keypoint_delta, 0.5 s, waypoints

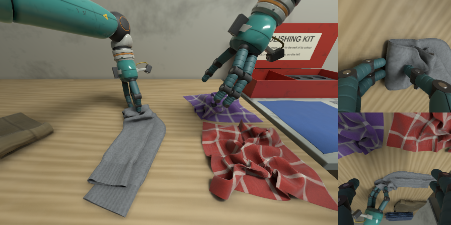R 110 106 286, -47 88 -1, 0 -1 -100, 125, tips 0 -72 146, 12 71 146, -12 71 147. L -113 209 357, 15 96 -25, 50 -29 -82, 30, tips 0 24 146, 12 -24 146, -12 -23 147. Base. Head 0 33. Camera 1055, 0 54 84, 100 0 0

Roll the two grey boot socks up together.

R500500500500500495500500504t500500499i500501500m500500500 L502501499488506516519489466t500478492i500517495m500518495
